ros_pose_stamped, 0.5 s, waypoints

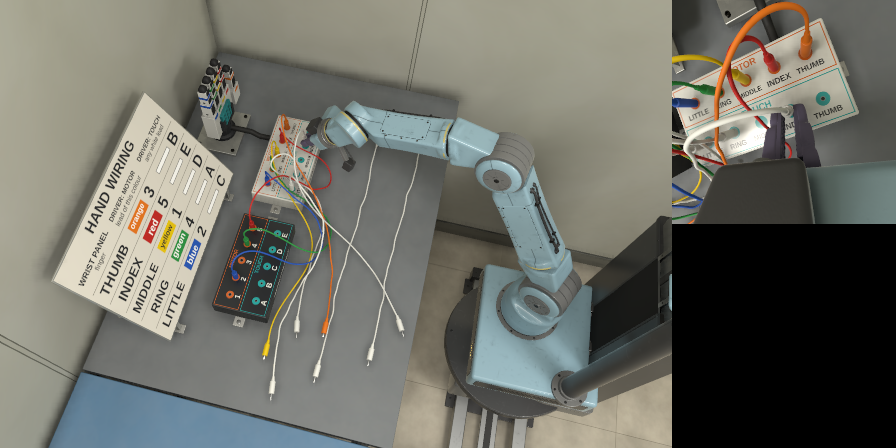R 705 -186 74, 63 -14 -76, -21 -98 0, 10. Base. Camera 468 594 1296, 9 -43 -90, -97 -23 1
pose: {position: {x: 0.7052, y: -0.1857, z: 0.0740}, orientation: {x: 0.933, y: -0.100, z: 0.343, w: 0.037}}
gripper: {position: 0.0097}
base: {forward: 0.0000, left: 0.0000, turn_left: 0.000}

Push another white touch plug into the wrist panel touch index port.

pose: {position: {x: 0.7052, y: -0.1858, z: 0.0697}, orientation: {x: 0.933, y: -0.100, z: 0.343, w: 0.037}}
gripper: {position: 0.0005}
